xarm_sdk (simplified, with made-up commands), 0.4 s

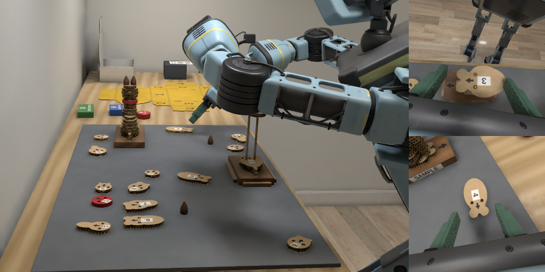R 639 -334 65, 63 6 -78, 10 -100 0, 61. L 416 -25 208, -62 -11 -78, -17 99 0, 96. Base. Camera 272 1290 515, 19 -94 -30, -98 -21 4
right.set_servo_cartesian([639.0, -334.2, 64.8, 179.9, -39.0, 5.6])
right.set_gripper_position(469)
left.set_servo_cartesian([416.0, -25.2, 208.3, -179.7, -39.1, -170.4])
left.set_gripper_position(741)
base.move(0.0, 0.0, 0.0)

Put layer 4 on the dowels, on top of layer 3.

right.set_servo_cartesian([639.0, -334.2, 65.3, 179.9, -39.0, 5.6])
left.set_servo_cartesian([416.3, -25.2, 209.1, -179.8, -38.8, -170.3])
left.set_gripper_position(415)
base.move(-0.1, 0.0, 0.0)
